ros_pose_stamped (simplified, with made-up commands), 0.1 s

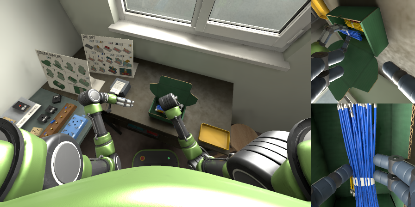R 432 -85 831, -2 0 -100, -94 35 2, 25, tips 0 -22 145, 12 21 146, -12 20 146. L 445 163 916, 8 -85 -53, 64 45 -63, 50, tips 0 34 146, 12 -33 146, -12 -32 146. Base. Head 0 62. Camera 97 1 1557, 47 0 -88, 0 -100 0
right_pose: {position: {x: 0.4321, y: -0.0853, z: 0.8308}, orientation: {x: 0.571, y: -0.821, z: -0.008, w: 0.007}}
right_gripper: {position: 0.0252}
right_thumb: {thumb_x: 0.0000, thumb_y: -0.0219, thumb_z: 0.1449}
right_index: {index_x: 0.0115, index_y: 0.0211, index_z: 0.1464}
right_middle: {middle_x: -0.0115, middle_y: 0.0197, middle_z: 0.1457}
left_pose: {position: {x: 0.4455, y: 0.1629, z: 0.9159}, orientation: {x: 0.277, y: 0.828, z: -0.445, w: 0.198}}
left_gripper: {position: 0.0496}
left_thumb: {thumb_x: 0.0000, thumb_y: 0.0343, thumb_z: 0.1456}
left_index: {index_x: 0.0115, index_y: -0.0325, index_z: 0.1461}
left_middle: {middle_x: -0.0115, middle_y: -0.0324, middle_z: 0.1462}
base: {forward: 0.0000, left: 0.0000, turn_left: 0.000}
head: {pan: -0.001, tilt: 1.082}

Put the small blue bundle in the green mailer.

right_pose: {position: {x: 0.4365, y: -0.0865, z: 0.8033}, orientation: {x: 0.571, y: -0.821, z: -0.007, w: 0.005}}
right_gripper: {position: 0.0105}
right_thumb: {thumb_x: 0.0000, thumb_y: -0.0109, thumb_z: 0.1417}
right_index: {index_x: 0.0115, index_y: 0.0121, index_z: 0.1437}
right_middle: {middle_x: -0.0115, middle_y: 0.0110, middle_z: 0.1428}
left_pose: {position: {x: 0.4456, y: 0.1630, z: 0.9157}, orientation: {x: 0.277, y: 0.828, z: -0.445, w: 0.198}}
left_gripper: {position: 0.0495}
left_thumb: {thumb_x: 0.0000, thumb_y: 0.0342, thumb_z: 0.1457}
left_index: {index_x: 0.0115, index_y: -0.0328, index_z: 0.1462}
left_middle: {middle_x: -0.0115, middle_y: -0.0319, middle_z: 0.1461}
base: {forward: -0.0001, left: 0.0001, turn_left: 0.000}
